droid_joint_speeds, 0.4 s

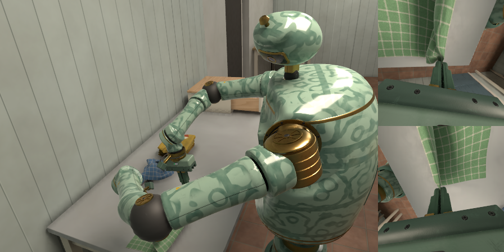R joints 86 20 -101 94 117 -91 20, 418 -46 887, -17 6 -98, 97 -16 -18, 2. L joints 82 33 -97 85 128 -108 -15, 439 193 870, -36 4 -93, -92 18 36, 2. Torso joints 344. Base. Camera 95 775 1558, 30 -85 -43, -95 -28 -9

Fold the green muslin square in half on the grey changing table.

[-0.07, -0.09, 0.07, -0.47, 0.13, -0.08, -0.35, 1.00, -0.04, -0.41, 0.00, -0.85, 0.28, -0.29, -0.29, 1.00, 0.000, 0.000, 0.000, 0.000]
